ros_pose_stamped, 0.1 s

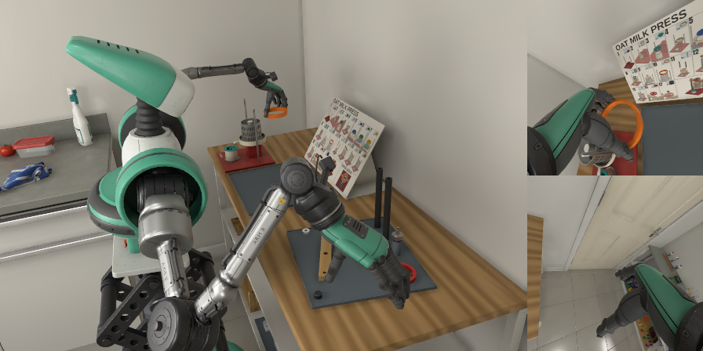R 334 -560 326, -1 0 -100, 77 -64 0, 96, tips 15 -12 123, 21 106 124, 4 106 125, -13 107 122, -28 104 102. L 532 564 266, 0 0 -100, -87 -49 0, 95, tips 15 11 123, 21 -99 125, 4 -99 125, -13 -93 121, -28 -93 108. Base. Camera 58 -1062 816, 21 87 -44, 96 -28 -8
right_pose: {position: {x: 0.3341, y: -0.5605, z: 0.3260}, orientation: {x: -0.905, y: -0.425, z: 0.003, w: 0.001}}
right_gripper: {position: 0.0960}
right_thumb: {thumb_x: 0.0150, thumb_y: -0.0120, thumb_z: 0.1231}
right_index: {index_x: 0.0211, index_y: 0.1057, index_z: 0.1242}
right_middle: {middle_x: 0.0040, middle_y: 0.1063, middle_z: 0.1253}
right_ring: {ring_x: -0.0125, ring_y: 0.1067, ring_z: 0.1216}
right_little: {little_x: -0.0281, little_y: 0.1044, little_z: 0.1022}
left_pose: {position: {x: 0.5325, y: 0.5644, z: 0.2664}, orientation: {x: 0.864, y: -0.504, z: 0.000, w: 0.000}}
left_gripper: {position: 0.0952}
left_thumb: {thumb_x: 0.0151, thumb_y: 0.0112, thumb_z: 0.1233}
left_index: {index_x: 0.0214, index_y: -0.0991, index_z: 0.1246}
left_middle: {middle_x: 0.0038, middle_y: -0.0990, middle_z: 0.1255}
left_ring: {ring_x: -0.0129, ring_y: -0.0933, ring_z: 0.1213}
left_little: {little_x: -0.0276, little_y: -0.0926, little_z: 0.1077}
base: {forward: 0.0000, left: 0.0000, turn_left: 0.000}

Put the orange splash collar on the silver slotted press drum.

right_pose: {position: {x: 0.3341, y: -0.5606, z: 0.3260}, orientation: {x: -0.905, y: -0.425, z: 0.003, w: 0.001}}
left_pose: {position: {x: 0.5349, y: 0.6119, z: 0.2988}, orientation: {x: 0.864, y: -0.504, z: -0.001, w: -0.002}}
left_gripper: {position: 0.0807}
left_thumb: {thumb_x: 0.0147, thumb_y: -0.0065, thumb_z: 0.1272}
left_index: {index_x: 0.0212, index_y: -0.0890, index_z: 0.1260}
left_middle: {middle_x: 0.0039, middle_y: -0.0933, middle_z: 0.1257}
left_ring: {ring_x: -0.0127, ring_y: -0.0922, ring_z: 0.1214}
